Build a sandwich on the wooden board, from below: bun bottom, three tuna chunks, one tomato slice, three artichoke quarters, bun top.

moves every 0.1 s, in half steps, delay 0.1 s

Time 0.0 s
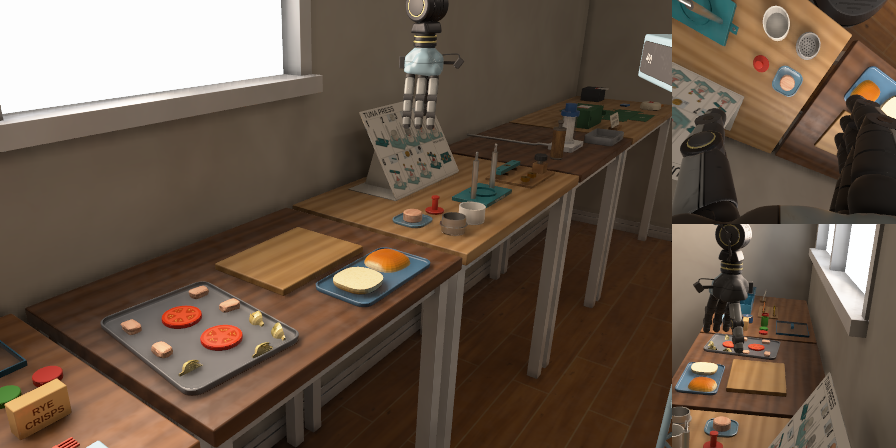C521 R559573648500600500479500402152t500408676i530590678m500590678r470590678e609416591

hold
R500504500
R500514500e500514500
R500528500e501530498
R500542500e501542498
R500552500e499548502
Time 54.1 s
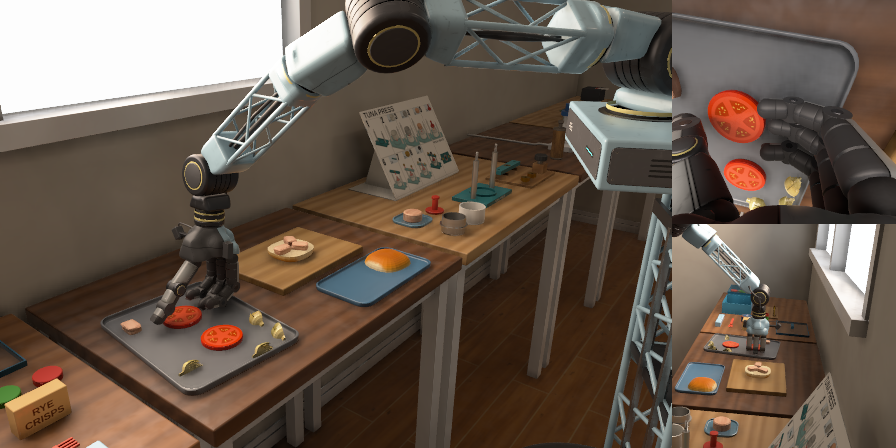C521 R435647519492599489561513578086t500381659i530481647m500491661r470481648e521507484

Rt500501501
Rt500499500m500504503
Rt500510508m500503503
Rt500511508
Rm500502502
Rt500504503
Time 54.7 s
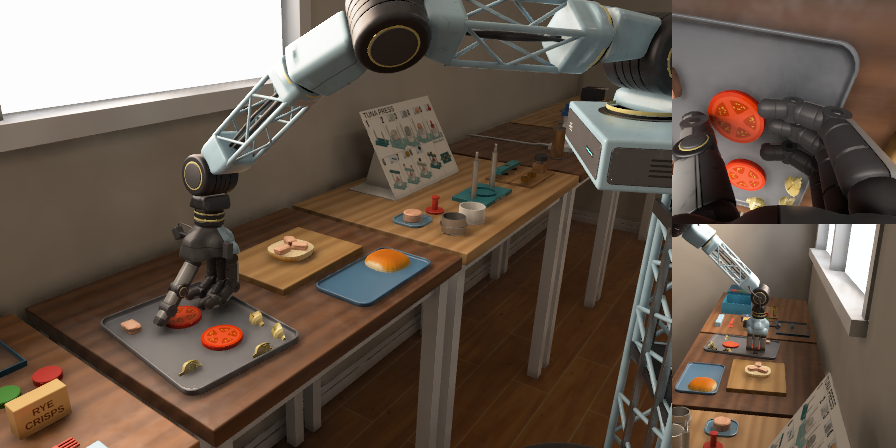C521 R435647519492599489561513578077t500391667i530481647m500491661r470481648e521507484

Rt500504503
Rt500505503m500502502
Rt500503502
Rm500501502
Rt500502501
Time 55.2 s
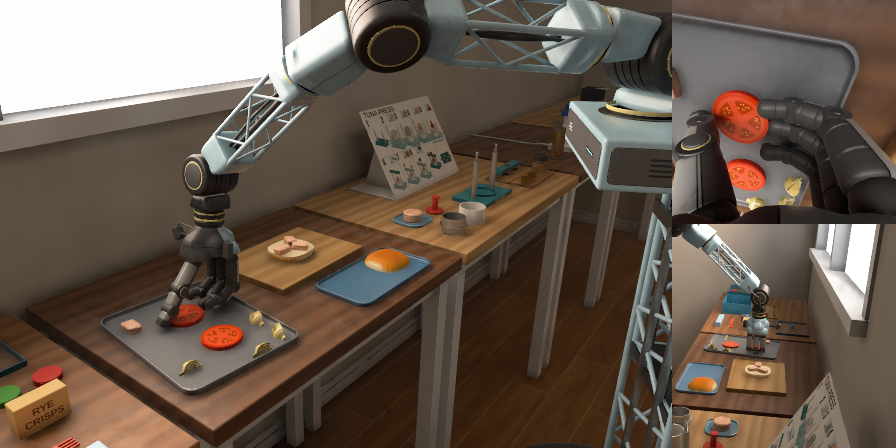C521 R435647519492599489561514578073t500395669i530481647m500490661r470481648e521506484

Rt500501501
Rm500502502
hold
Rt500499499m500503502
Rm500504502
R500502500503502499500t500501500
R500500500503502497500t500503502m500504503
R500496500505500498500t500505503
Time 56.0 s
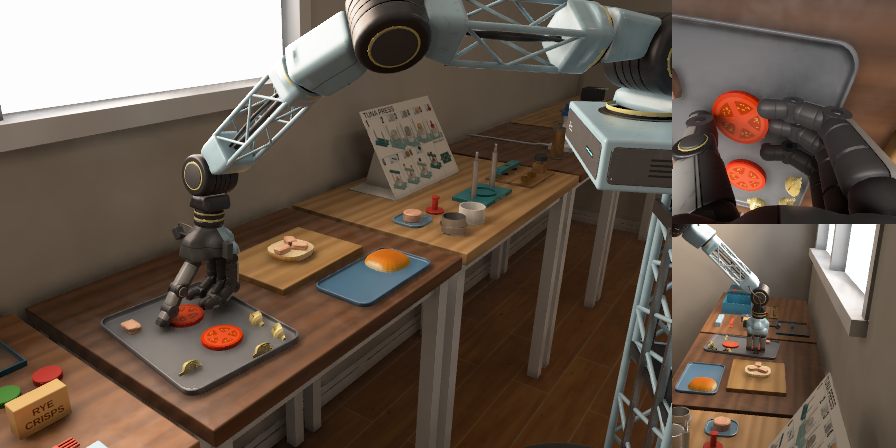C521 R435647519492599490562512578074t500395669i530481647m500492662r470481648e521507483

R502496501505500498500t500506503
R502494501506500496500t500504502m500501501
R500494500507500494500t500504502m500498499
R500490500510500491500t500505503m500497498
R500486500512500490500t500505503
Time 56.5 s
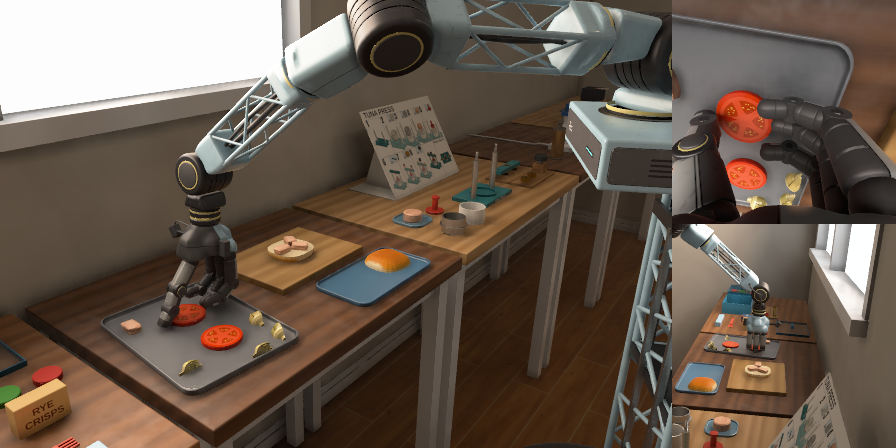C521 R435645519497600496562505578071t500398671i530481647m500493663r470481648e522509480

R499484497514500490500t500505502
R499486497514500490500t500503501
R500492500509500493500
R500498500t500504502
Rt500506503e502508494
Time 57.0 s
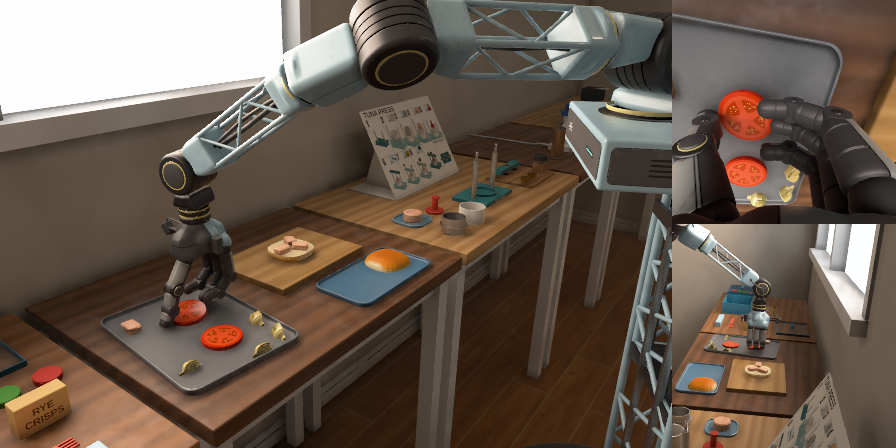C521 R435642519503600504562494578069t500401672i530481647m500493663r470481648e523512476

Rt500508504
hold
Rt500504502
R504500506503500497500t500502501
R511498510506502496500t500501500
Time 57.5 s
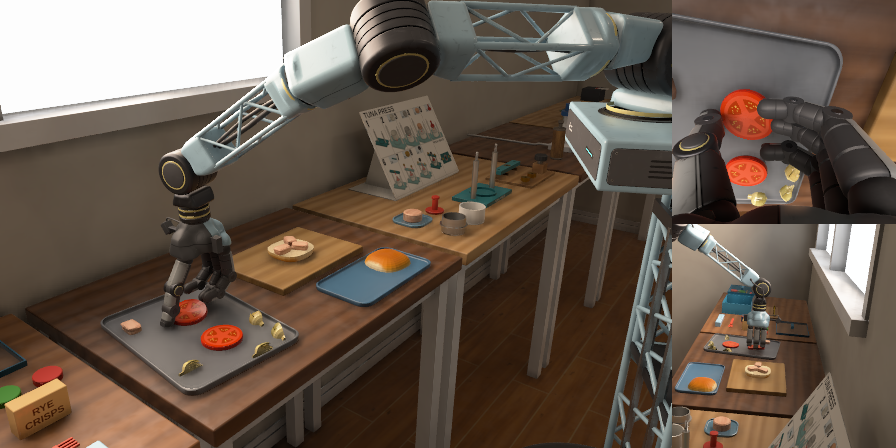C521 R435642519504600505562494578067t500403673i530481647m500493663r470481648e523513475

R522498517506504496500t500500499
R531498524503506497500
R538500531501508498500t500504502
R541500534501510498500t500504502
R543500535501510498500t500502502
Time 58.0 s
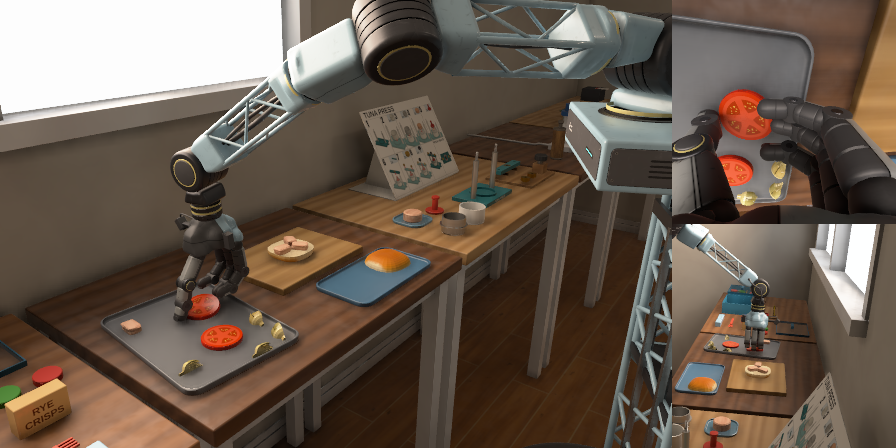C521 R444642525506600506567492574068t500402672i530481647m500493663r470481648e524509474

R541500534503508499500
R536500535
R531502531t500506503e502488501
R523502524t500505502e499496502
R517502517500500500500t500504502e500498500
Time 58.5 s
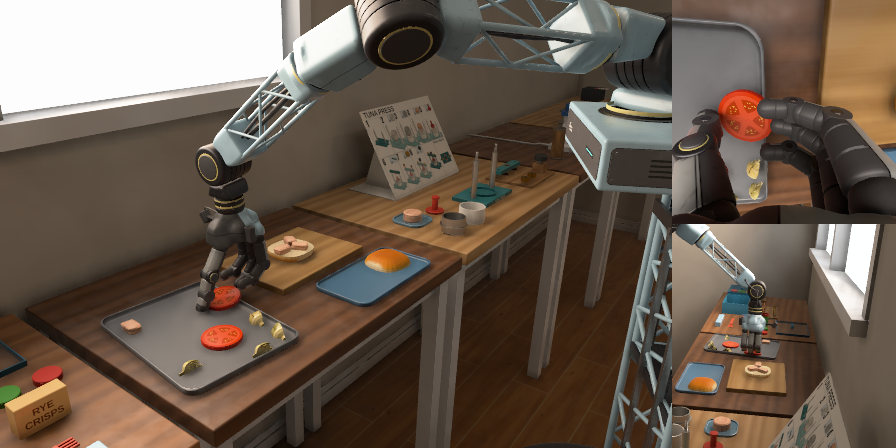C521 R452641533506600506569492571068t500402673i530481647m500493663r470481648e524504475

R511506510497500503500
R504512506491500507500t500504502
R501512503
R501506503497500503500t500504502
hold
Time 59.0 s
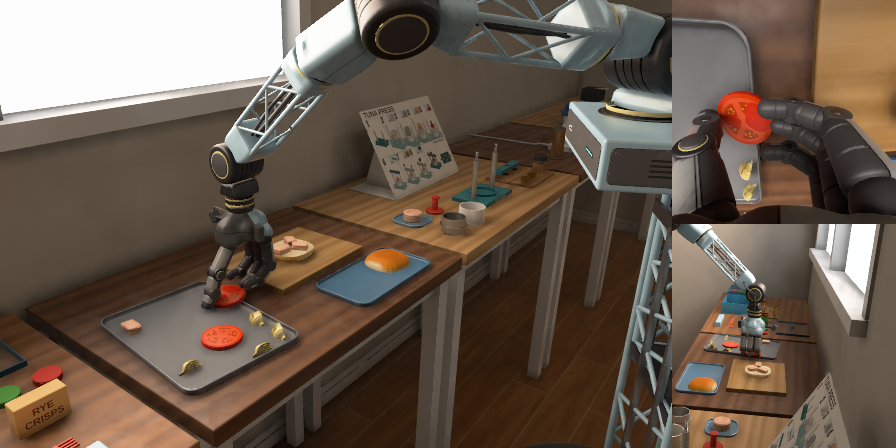C521 R454643535501600501570499572068t500402673i530481647m500493663r470481648e523501478

hold
R500504500493500506500t500503501
R502508501486500514500
R504506506481500516500
R504502508480500518500t500503501
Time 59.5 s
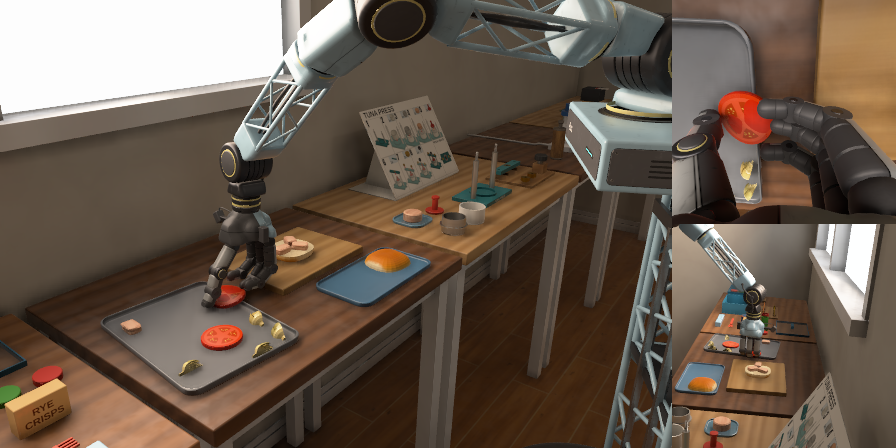C521 R454644535493599493569510571066t500403673i530481647m500492662r470481648e522495486

R505496508483500517500
R507488509487500512500
R508472507494500504500
R505462504503500497500
R502462501507500492500
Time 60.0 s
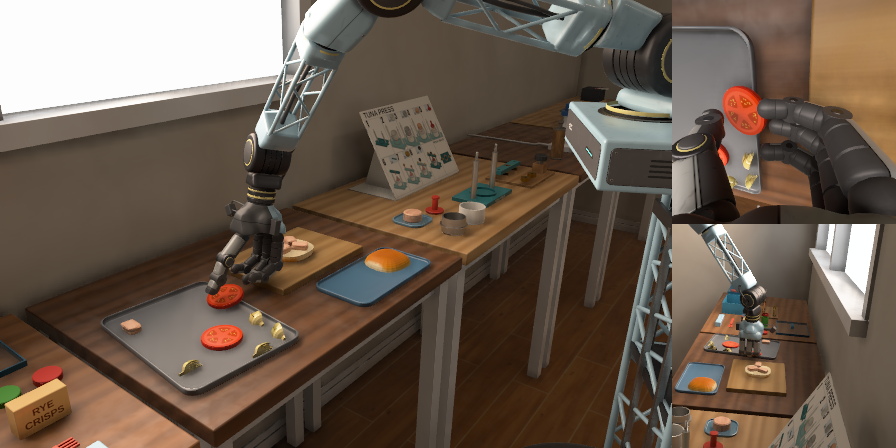C521 R455640537485598485568521570063t500405674i530481647m500491662r470481648e523486495

R501470498508500490500
R500484500507500494500
R500494500
hold
hold
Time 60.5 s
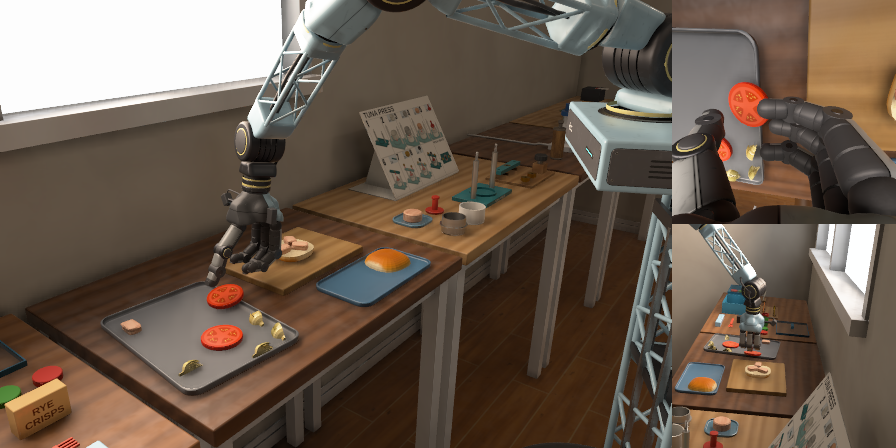C521 R456635536489599489569515571063t500405674i530481647m500491662r470481648e524485490

R496496499501486498500t500515504i500525519m500526512r500525519e500504496
R492490493501466496500t500536503i500563530m500556514r500563530
R485470484506440496500t500531502m500557514r500560526
R476446478508418496500i500542512m500538506e507482492
R472424473510402497500t500510498i500528502m500521501r500528502e513470488
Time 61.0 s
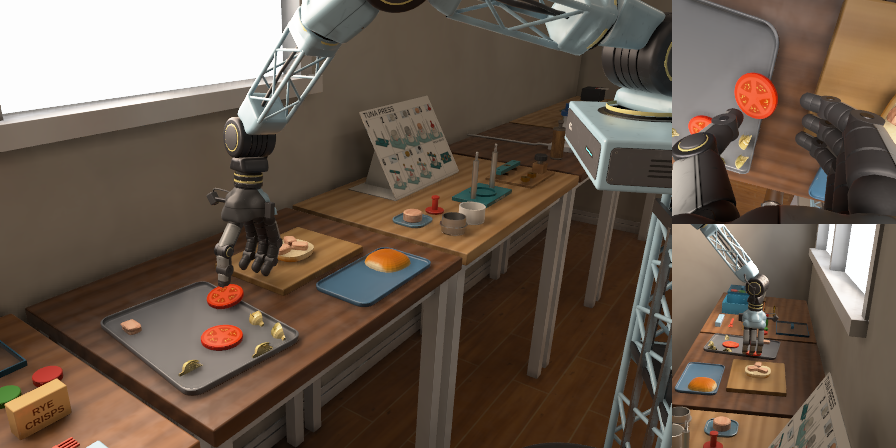C521 R452629534496599490536511593087t500436677i530540677m500546678r470540677e525483489

R472422471510394497500i500517501m500510500e515466488
R471444470511392500500e512474490
R474478471510396502500r500504500e505492493
R477532475508410503500e493520502
R481572482505430504500e483546506
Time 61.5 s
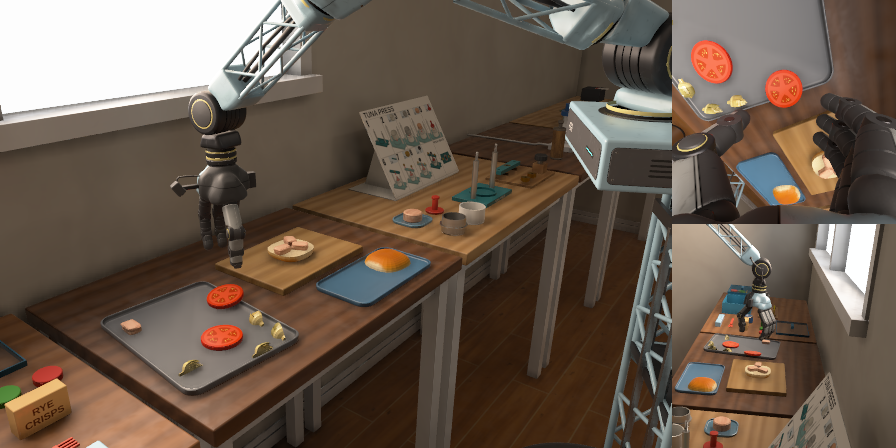C521 R446620526502600498446502584092t500441676i530556678m500556678r470556678e526480487

R489578490503456503500e482548508
R496556494501476503500e488532508
R499526497
hold
hold
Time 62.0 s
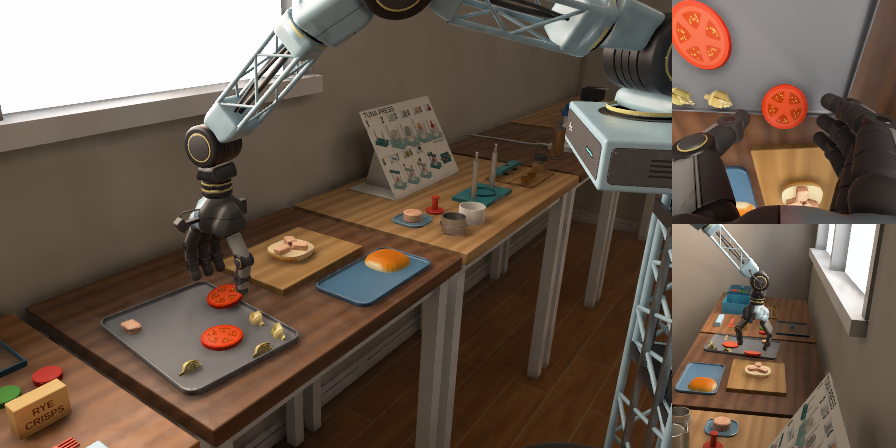C521 R444633525500600500428500570092t500441676i530556678m500556678r470556678e524488489

R502500501500500500500
R500502500
R500512500502500501500
R500524500
R502534501501500503500
R502534501
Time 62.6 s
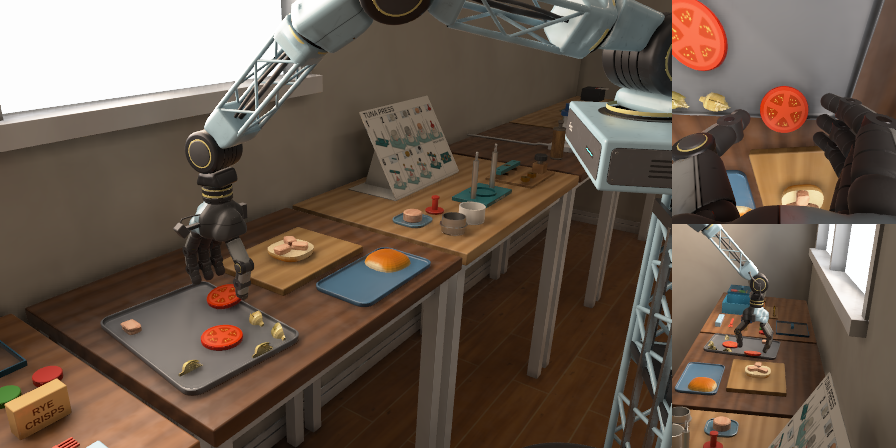C521 R444637525500600501428499570092t500441676i530556678m500556678r470556678e523491488

R500528500
R501520498
R500518500
R500514500
hold
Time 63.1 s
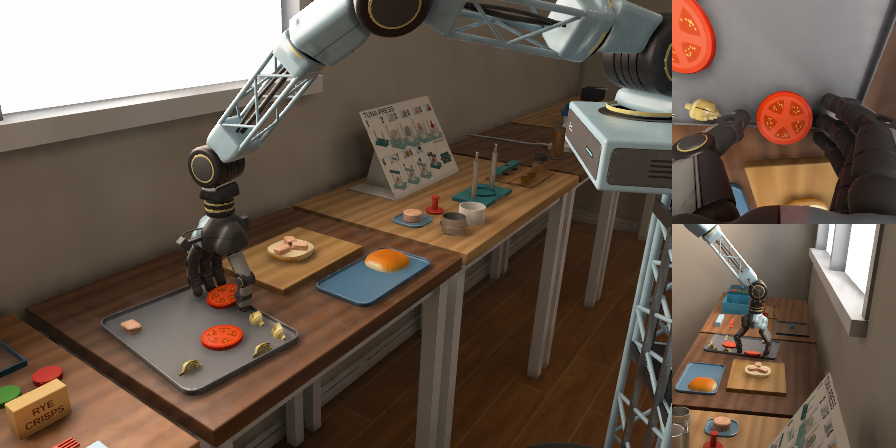C521 R444642525499600501428499570092t500441676i530556678m500556678r470556678e522494489

R500506500500500500500
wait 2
R503502499t500502500i500499500m500499500r500498500
R503500499t500505500i500495500m500495500r500495500
Rt500509500i500492500m500491500r500491500
Rt500512500i500489500m500489500r500489500
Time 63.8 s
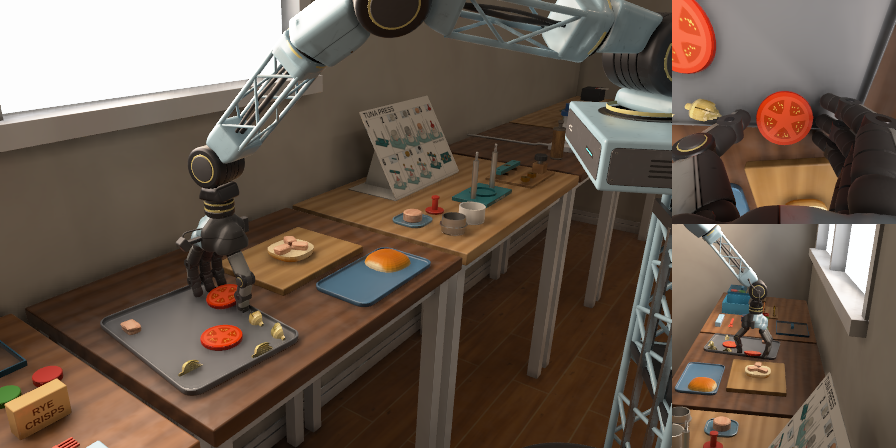C521 R444642525499600501428499570085t500444676i530553678m500552678r470552678e522494489

Rt500502500i500499500m500499500r500499500
Rt500503500i500499500m500499500r500499500
Rt500503500i500499500m500499500r500499500
hold
hold
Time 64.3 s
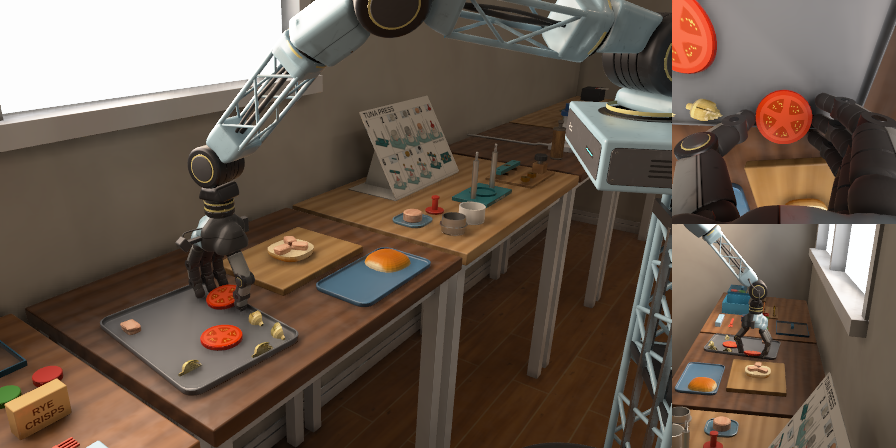C521 R444642525499600501428499570076t500449676i530547678m500549678r470547678e522494489

Rm500498500
Rt500503500
Rm500497500
Rr500499500
R500498500i500499500
R500494500
R499482502
R502468505t500503500r500499500
R511446521i500499500
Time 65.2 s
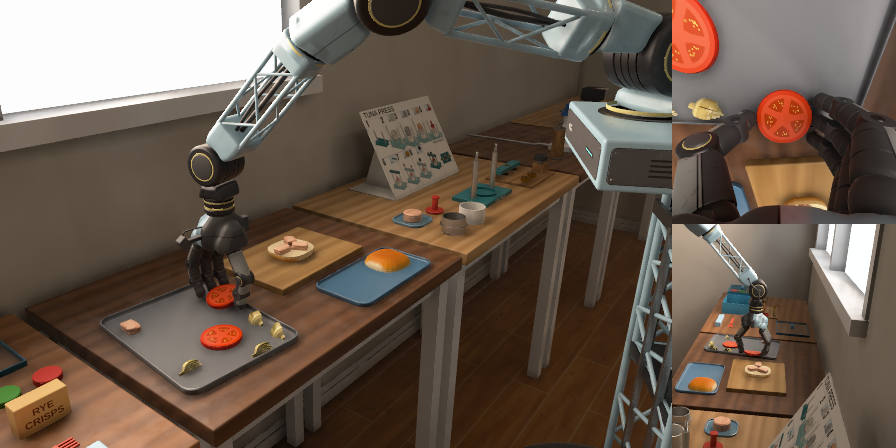C521 R444640525499600501428499570075t500450676i530546678m500548678r470546678e522491489

R525430543500498500500m500497500e515438510
R544430576500494500500
R559444601499492497500r500499500
R567464619499492497500
R569480624499492497500i500499500e506458575
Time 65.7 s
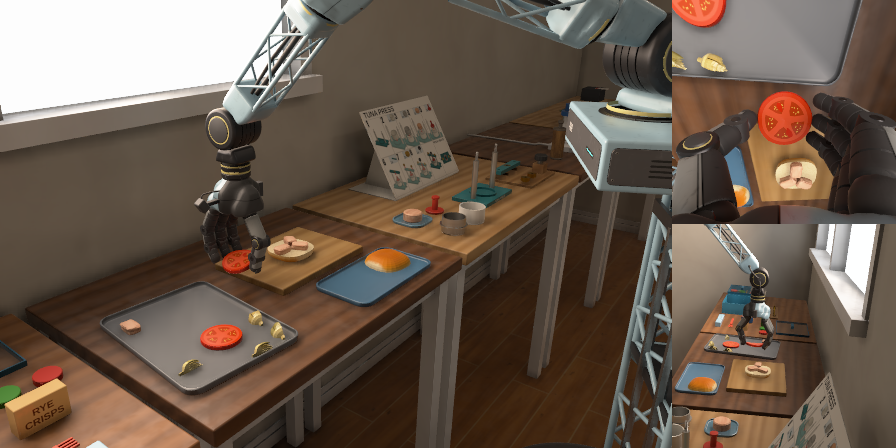C521 R454624542499600500425499567074t500451676i530546678m500548678r470545678e526474500

R570494622501492498500
R565504618501494498500
R559520605501494498500
R547530586
R529534549500498500500t500503500m500496500
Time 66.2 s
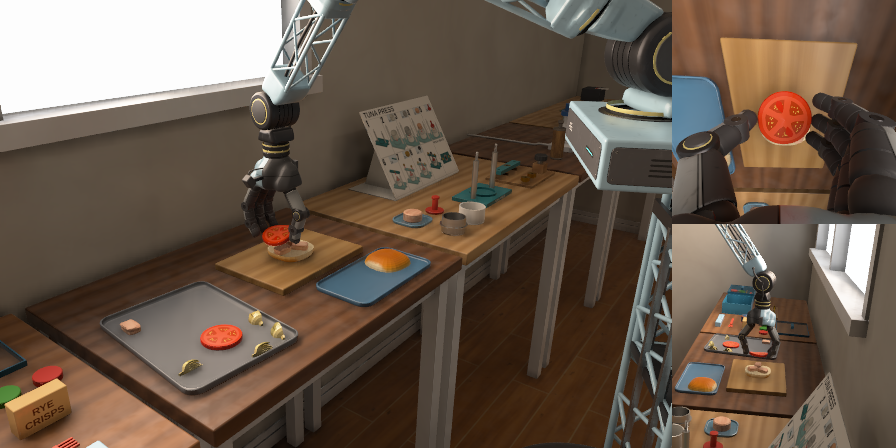C521 R471626572500600500421500561074t500451676i530545678m500548678r470545678e527470521

R515532523500498500500
R505522508
R501512503r500499500
hold
hold
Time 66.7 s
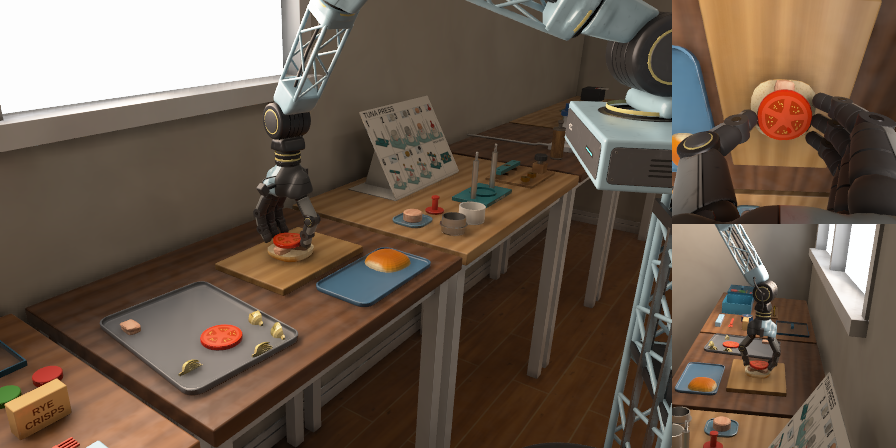C521 R474632577500600500420500561073t500451676i530545678m500548678r470544678e526473525

hold
Rt500502500m500497500r500501500
Rt500498500i500504500m500501500r500505500
Rt500493500i500508500m500505500r500509500
Rt500492500i500509500m500506500r500509500
R500496500m500506500
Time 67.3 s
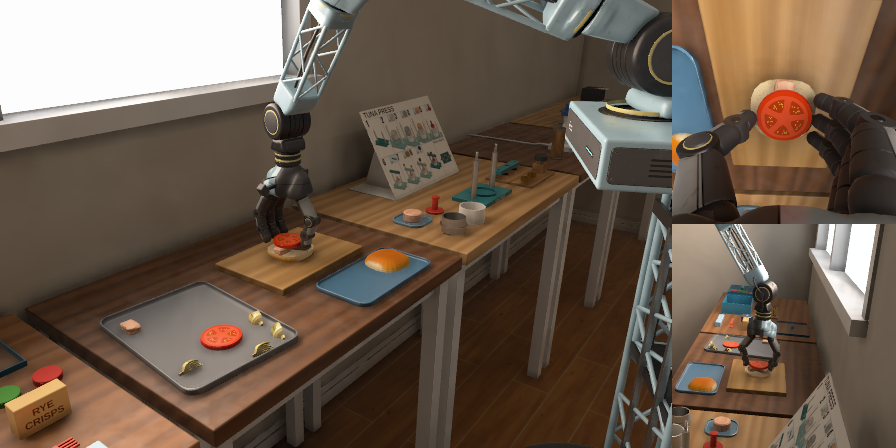C521 R474632577500600500420500561079t500448676i530550678m500550678r470550678e526473525

R500490500m500503500
R500480500
R500472500r500501500e506486485
R501468498e506484483
R501472496e509482488
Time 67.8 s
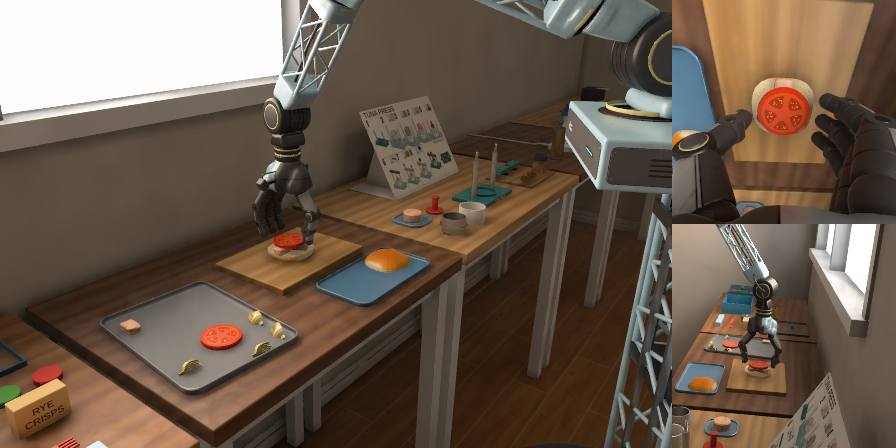C521 R474627577500600500421500561088t500443676i530554678m500554678r470554678e527469522

R500478500e506486496
R501486503e503492497
Re501496498
R500498500
hold
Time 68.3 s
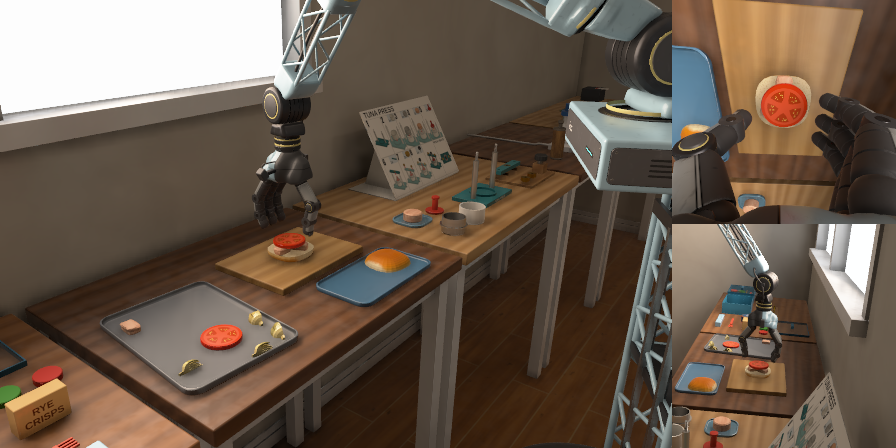C521 R474623577500600500421500561088t500443676i530554678m500554678r470554678e528467522

R500500500
Ri500501500r500501500
Rt500494502i500511501m500506501r500510501
Rt500486503i500530499m500517502r500531499
Rt500472502i500550491m500523502r500550492
Rt500470499i500555481m500529499r500549486
Ri500534485m500521497r500537483
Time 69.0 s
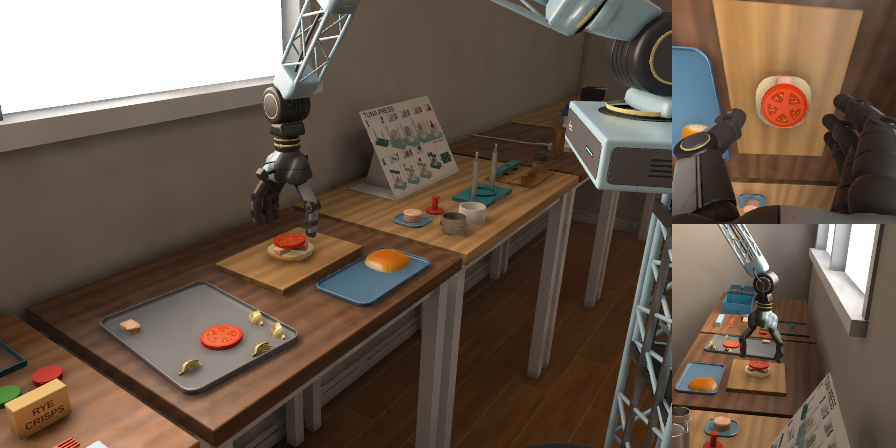C521 R474623577500600500420500561126t500425679i530593676m500574681r470593676e528467522

Ri500518488r500521486
Rt500495498i500510492r500513490
hold
Rt500500499i500505496m500498500
R498500493t500504499m500494500
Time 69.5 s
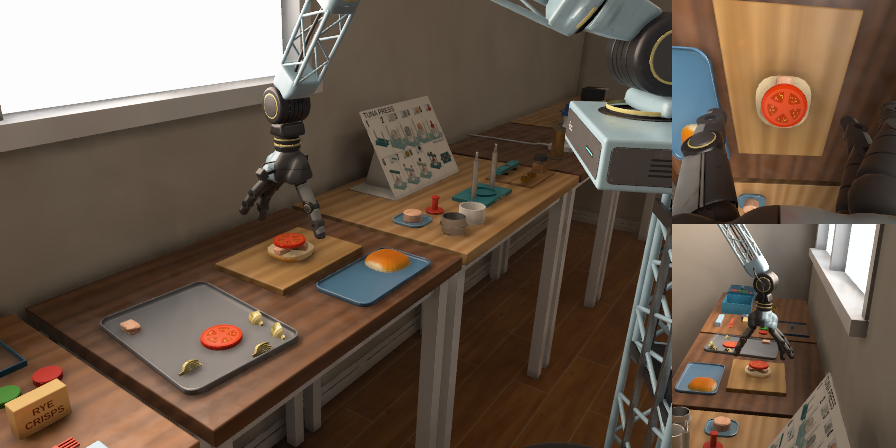C521 R474623577500600500420500561152t500408676i530623658m500590678r470624658e528467522

R495500483t500508500m500491500
R490500469t500510500m500490500
R485500454500498500500t500510500m500490500
R481500437500496500500t500509500m500490500
R477500423t500507500m500489500
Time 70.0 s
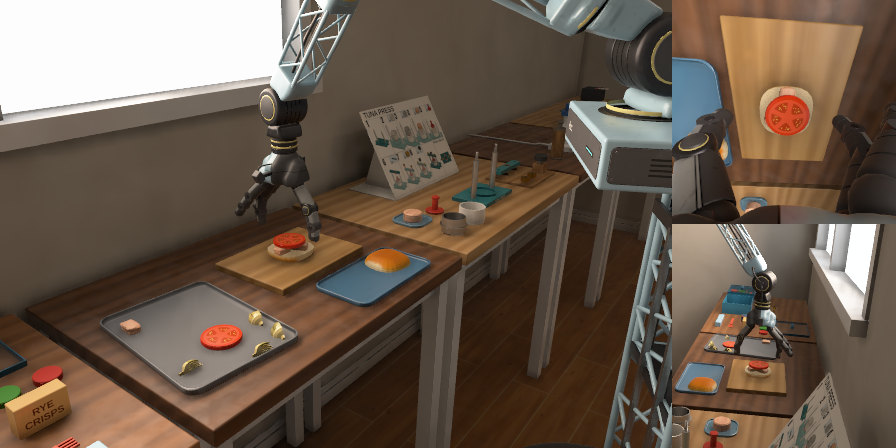C521 R472623569500600500420500560132t500420676i530624657m500576678r470624657e528467516

R474500414500498500500t500506499m500489500
R472502409500496500500t500506499m500489500
R472502409500496500500t500507499m500489500e502510437
R472502409500496500500t500508500m500489500
R473502407500496500500t500509500m500488500
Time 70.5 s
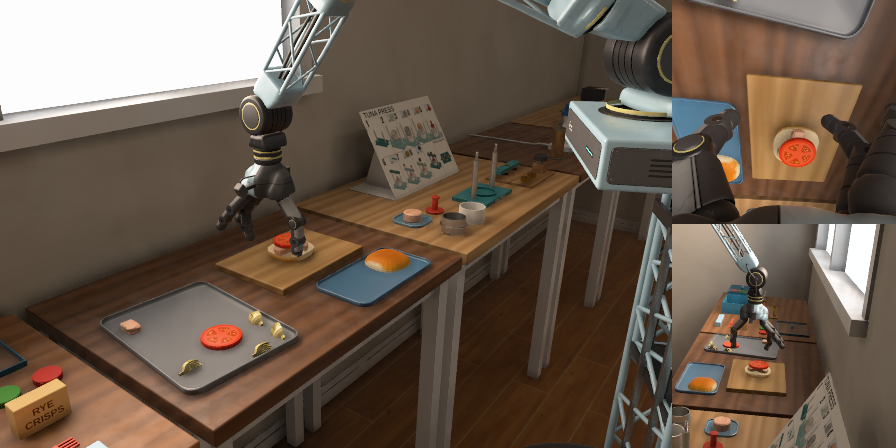C521 R465623547500600500418500558106t500430676i530624657m500559678r470624657e529469500

R470502408500496500500t500509500m500488499
R470502408t500509500m500488494
R472502409500496500500t500509500m500488489
R473504407t500509500m500489485e506518443
R472504409500496500500t500510500m500490488e506522444
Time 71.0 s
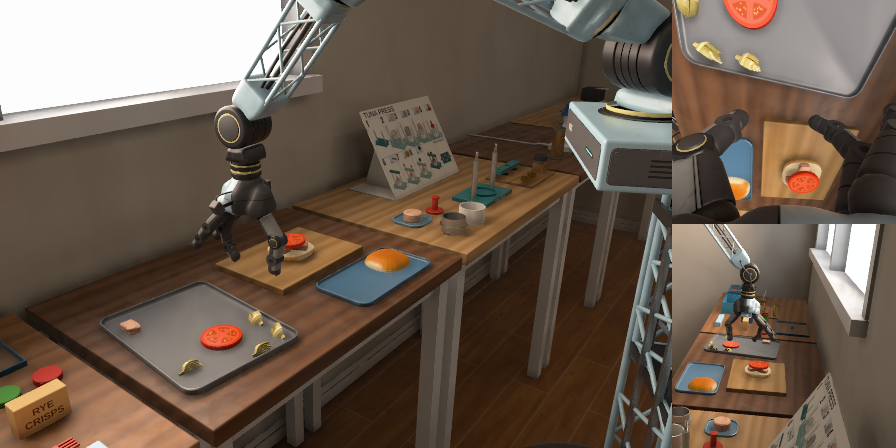C521 R457624522500600501416500555075t500442676i530624657m500540670r470624657e530472485

R470504408t500509498m500491492e506522449
R472504409498496499500t500510494m500492497e507522452
R474506409497496501500t500511489m500498499e507524453
R472506409499496502500t500511485m500497500
R472508409500496500500t500511487m500498500
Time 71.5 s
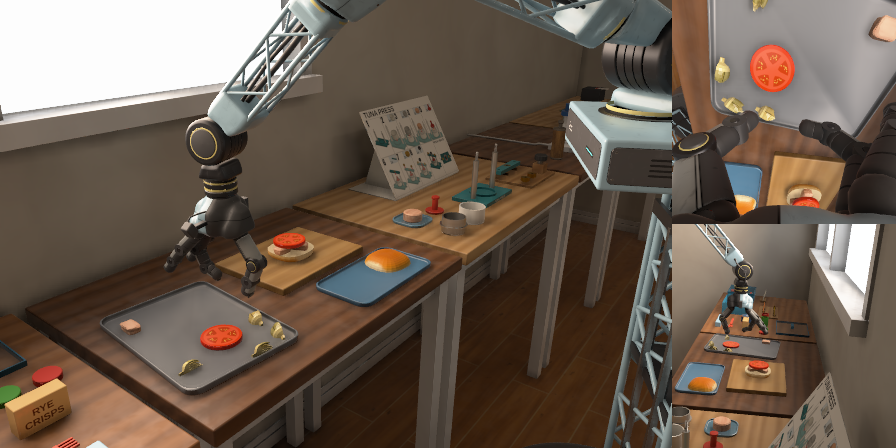C521 R449625498500600500415500552048t500458669i530624657m500529660r470624657e531479472

R472508409500496500500t500510492
R473510411t500508497
R474512414499496502500t500496504m500498499
R476512421t500496504i500496503m500495498r500497503
R480516433t500496500i500501500m500499500r500500499e502540471
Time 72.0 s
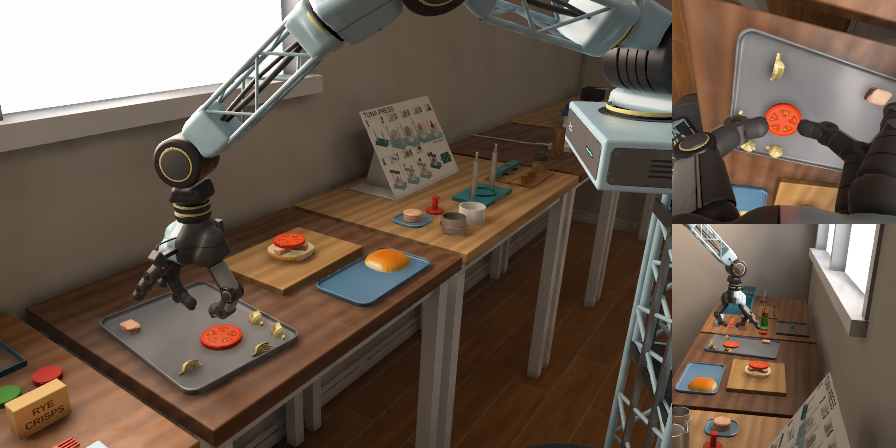C521 R442628474500600501413500549036t500467660i530624657m500526660r470624657e532489462

R485518450498498499500t500502497m500501501r500501499
R488522464r500502498
R492520482
R498516493499500502500t500504500
R501508498t500503500i500499501m500499500
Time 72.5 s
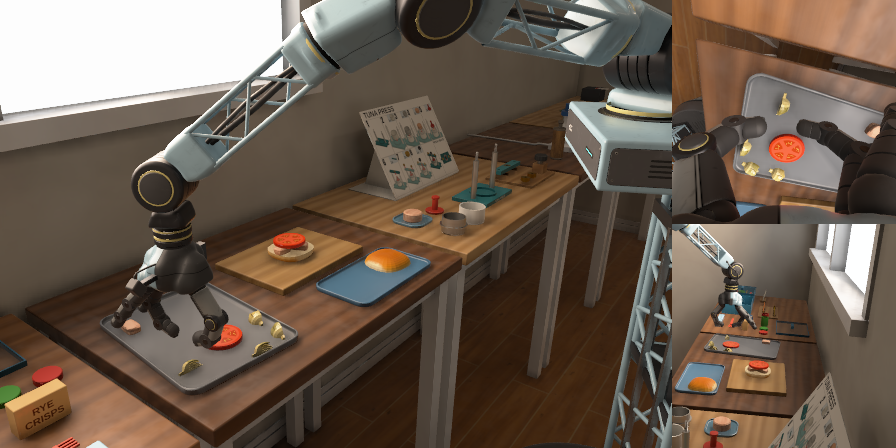C521 R438633464501600500412501548036t500467658i530625656m500526660r470625657e532497460

Rt500504499i500496503m500496498r500497503
Rt500502500i500500501m500501500r500500501
Rt500502500
R502500501
R502510501r500501499
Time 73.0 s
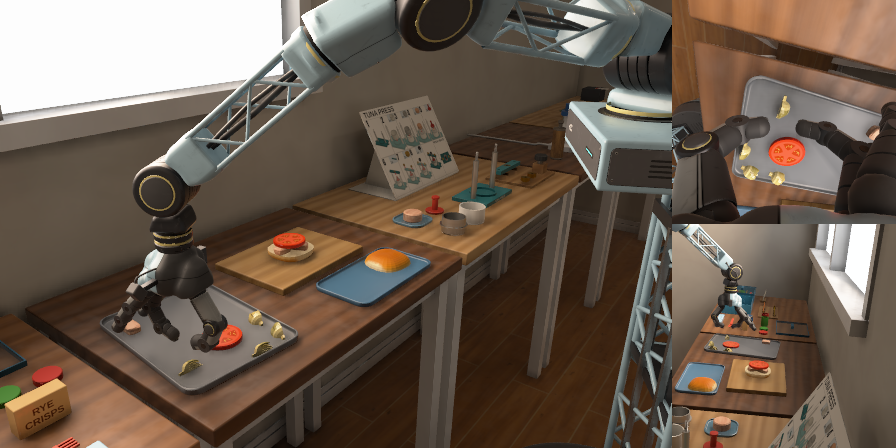C521 R438634464500600500413500548032t500471658i530624657m500526660r470624658e532496459

R501524503
R501536503
R499542502
R500538500499498502500r500502498
R500536500
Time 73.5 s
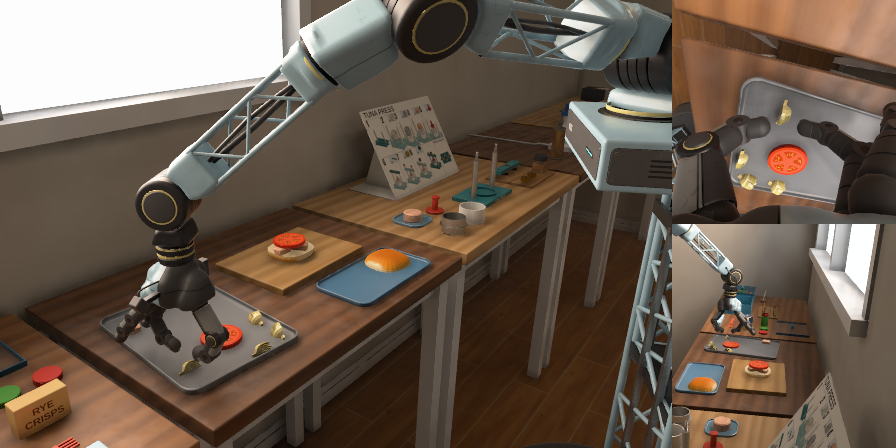C521 R439642464500600500412500548032t500471658i530624657m500527660r470623658e530503460

R500526500
R500520500
R500512500
R500508500
hold
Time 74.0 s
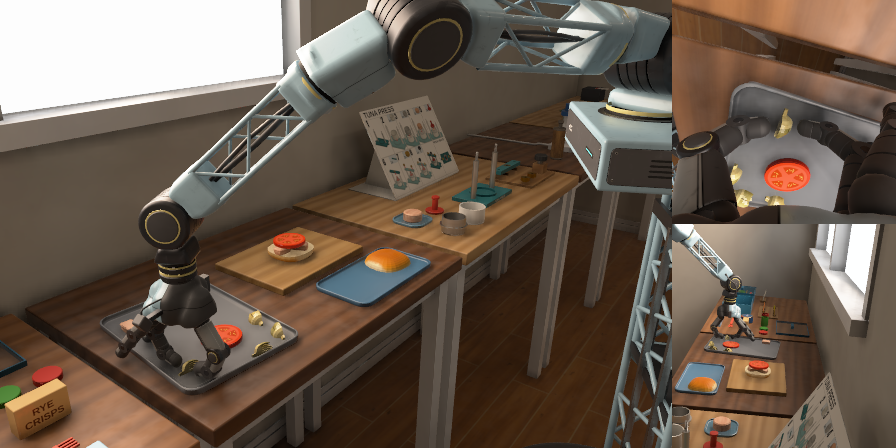C521 R439647464500600500412500548032t500471658i530624657m500527660r470623659e529506461

hold
R502502501t500503500m500497500r500502498
R502500501t500504500m500496500
Rm500496500
Rt500504500m500496500
Rm500496500
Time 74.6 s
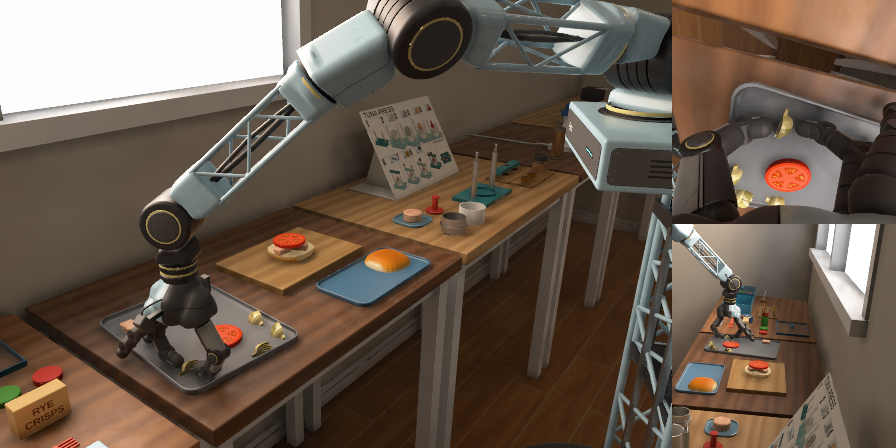C521 R439647464500600500412500548025t500475657i530624657m500523660r470622659e530506461

Rt500503500m500496500
Rt500503500m500496500
Rt500503500m500496500
Rt500503500m500496500
Rt500504500m500496500
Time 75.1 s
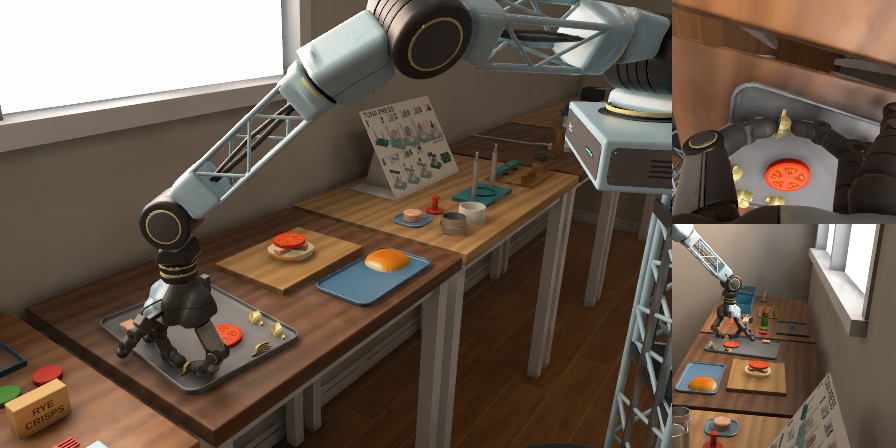C521 R439647464500600500412500548016t500478658i530624657m500517660r470622660e530506461

Rm500496500
Rt500504500m500495500
R500500500t500504500m500495500
R500496500t500500499m500498499
R499490502t500501499i500497503m500496498r500501499
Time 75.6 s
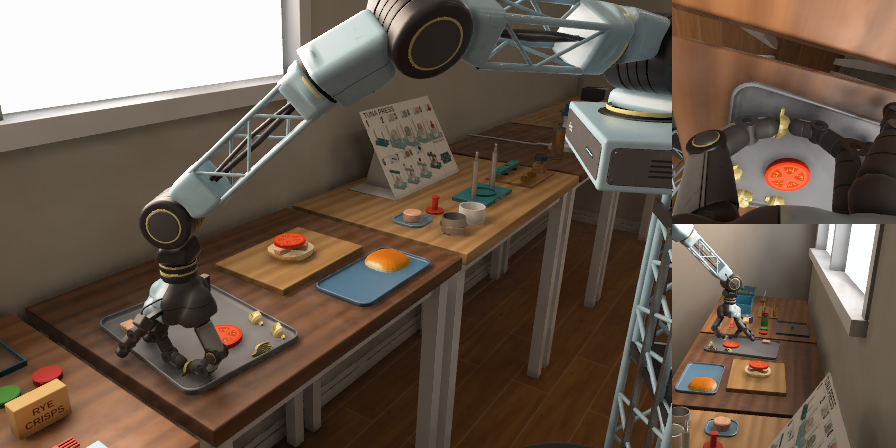C521 R439647464500600500412500548011t500481658i530624657m500515661r470622660e530506461

R502468507t500502499i500495504r500499501
R507444522i500494505r500498501e507452498
R518428560i500494505r500499501e509426510
R529428600i500496504
R535440630i500496503r500496503
